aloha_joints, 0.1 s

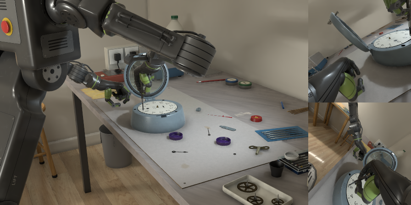R joints 37 61 -63 123 66 -43 -11, 364 -138 131, 6 8 -99, 42 90 10, 0, tips 17 35 107, 19 53 108, 7 45 63, -10 43 56, -22 41 51. L joints 49 40 -97 98 -13 -25 93, 449 45 25, 16 -34 -93, -83 47 -31, 3, tips 17 -34 107, 18 -60 107, 6 -43 74, -10 -40 66, -21 -39 59. Torso joints 472. Base. Camera -638 -989 554, 74 59 -33, 61 -79 -4
[0.860, 0.703, -1.686, 1.717, -0.233, -0.439, 1.616, 0.03, 0.017, -0.034, 0.107, 0.018, -0.060, 0.107, 0.006, -0.043, 0.074, -0.010, -0.040, 0.066, -0.021, -0.039, 0.059, 0.647, 1.071, -1.093, 2.153, 1.145, -0.754, -0.196, 0.00, 0.017, 0.035, 0.107, 0.019, 0.053, 0.108, 0.007, 0.045, 0.063, -0.010, 0.043, 0.056, -0.022, 0.041, 0.051, 0.472, 0.000, 0.000, 0.000]

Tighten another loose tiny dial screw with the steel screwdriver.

[0.860, 0.703, -1.686, 1.717, -0.233, -0.439, 1.616, 0.03, 0.017, -0.034, 0.107, 0.018, -0.060, 0.107, 0.006, -0.043, 0.073, -0.010, -0.040, 0.066, -0.021, -0.039, 0.059, 0.756, 1.022, -1.136, 2.005, 1.570, -0.862, -0.764, 0.00, 0.019, 0.048, 0.100, 0.022, 0.040, 0.099, 0.007, 0.045, 0.063, -0.011, 0.043, 0.056, -0.021, 0.041, 0.052, 0.471, 0.000, 0.000, 0.000]
